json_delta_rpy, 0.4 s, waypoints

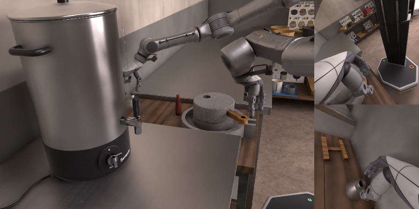R 797 -448 863, 1 0 -100, 96 28 1, 47, tips 13 19 134, 25 82 135, 7 82 135, -11 44 72. L 391 37 946, -8 12 -99, 63 77 4, 47, tips 13 -19 133, 26 -82 135, 7 -82 135, -11 -44 71. Base. Camera 787 820 1366, -8 -90 -42, -99 11 -5

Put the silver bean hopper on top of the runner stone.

{"right": {"position": {"x": 1.3, "y": 1.5, "z": -25.5}, "rotation": {"roll": -0.1, "pitch": 0.0, "yaw": 0.0}, "grip": 0.46, "thumb": {"thumb_x": -0.3, "thumb_y": -0.7, "thumb_z": 0.0}, "index": {"index_x": 0.0, "index_y": -0.1, "index_z": -0.4}, "middle": {"middle_x": 0.0, "middle_y": 0.2, "middle_z": 0.1}, "ring": {"ring_x": 0.5, "ring_y": 0.0, "ring_z": -0.1}}, "left": {"position": {"x": 0.2, "y": -0.1, "z": -0.1}, "thumb": {"thumb_x": 0.0, "thumb_y": -0.1, "thumb_z": 0.0}, "index": {"index_x": -0.1, "index_y": 0.2, "index_z": 0.0}, "middle": {"middle_x": 0.0, "middle_y": -0.1, "middle_z": 0.0}, "ring": {"ring_x": 0.0, "ring_y": 0.2, "ring_z": -0.6}}}
